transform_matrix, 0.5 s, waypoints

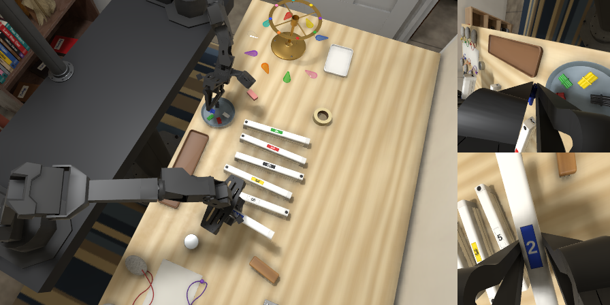R 566 -189 89, 33 5 -94, -8 -99 -8, 20. L 346 80 83, 5 -68 -73, -5 73 -69, 5. Camera 619 -329 930, -17 33 -93, 90 44 -1
right matrix: 0.939 -0.083 0.334 0.566 -0.105 -0.993 0.050 -0.189 0.327 -0.082 -0.941 0.089; gripper: 0.020
left matrix: -0.998 -0.046 0.053 0.346 -0.070 0.727 -0.683 0.080 -0.007 -0.685 -0.728 0.083; gripper: 0.005

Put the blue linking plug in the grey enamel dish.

right matrix: 0.969 -0.040 0.244 0.574 -0.035 -0.999 -0.023 -0.198 0.244 0.013 -0.970 0.060; gripper: 0.010
left matrix: -0.962 -0.237 0.133 0.354 -0.269 0.756 -0.597 0.135 0.041 -0.610 -0.791 0.071; gripper: 0.000
